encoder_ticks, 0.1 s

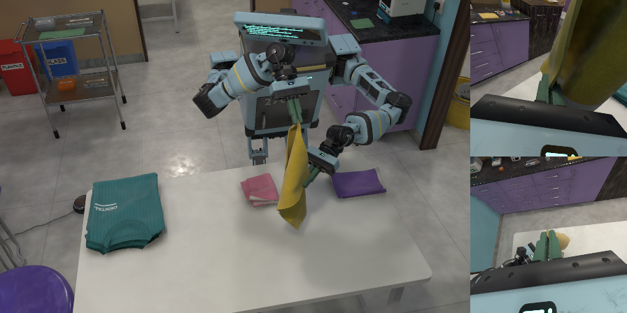R joints 123 19 -56 84 59 -102 47, 594 -100 1362, 73 8 -67, 12 -99 0, 4. L joints 103 21 -81 88 59 -32 28, 629 -76 1130, 57 -73 -38, -79 -61 0, 3. Torso joints 468. Base. Camera 1656 -416 2172, -75 9 -65, 15 99 -5
3446,2263,1408,3008,2716,890,2585,4,3215,2288,1121,3049,2720,1687,2361,3,468,0,0,2048

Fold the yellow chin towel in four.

3446,2264,1408,3008,2717,891,2584,0,3215,2288,1121,3050,2720,1687,2361,3,468,0,0,2048
